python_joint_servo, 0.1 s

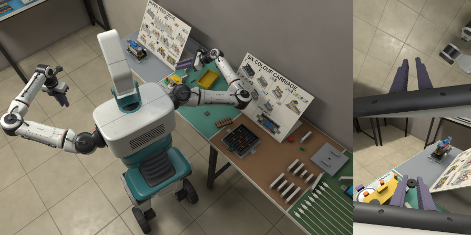R joints 117 123 -111 114 -53 63 -61, 368 -412 930, 62 60 -50, 70 -71 1, 23. L joints 116 49 -108 98 107 -90 2, 470 261 937, 0 0 -100, -69 -72 0, 19. Torso joints 273. Base. Camera -701 169 2150, 51 -26 -82, -52 -85 -6
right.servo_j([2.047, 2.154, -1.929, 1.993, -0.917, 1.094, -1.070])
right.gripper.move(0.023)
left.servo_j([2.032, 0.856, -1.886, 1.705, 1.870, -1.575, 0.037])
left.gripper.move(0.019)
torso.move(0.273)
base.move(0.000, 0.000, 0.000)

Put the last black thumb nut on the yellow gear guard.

right.servo_j([2.038, 2.173, -1.949, 2.059, -0.901, 1.096, -1.101])
right.gripper.move(0.000)
left.servo_j([2.033, 0.856, -1.886, 1.706, 1.870, -1.575, 0.037])
